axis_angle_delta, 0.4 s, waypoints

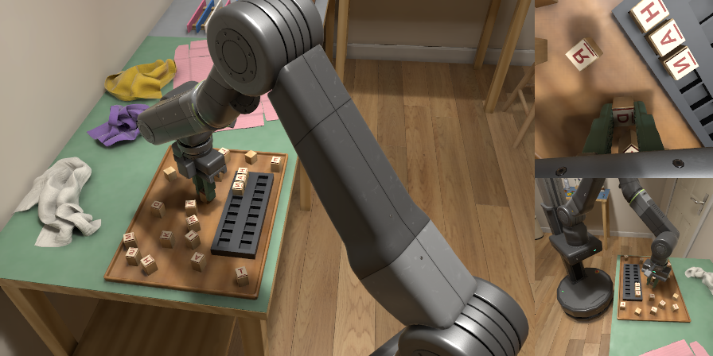R 639 62 833, 0 0 -100, -97 -23 0, 21. Base. Camera -50 338 1552, 61 -39 -69, -58 -82 -5

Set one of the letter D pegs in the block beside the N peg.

position: -0.3 -0.3 3.6; rotation: -0.02 0.07 1.00 1.5; gripper: 0.0
